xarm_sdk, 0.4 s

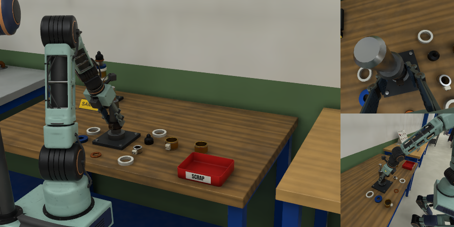R 543 162 91, 50 -2 -87, -2 -100 1, 49. Base. Camera -905 -821 818, 82 42 -38, 44 -90 -4
arm.set_servo_cartesian([543.2, 161.7, 91.4, 179.5, -29.8, -1.0])
arm.set_gripper_position(301)
base.move(0.0, 0.0, 0.0)

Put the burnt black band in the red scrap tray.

arm.set_servo_cartesian([541.5, 161.3, 151.3, 179.7, -30.6, -1.1])
arm.set_gripper_position(244)
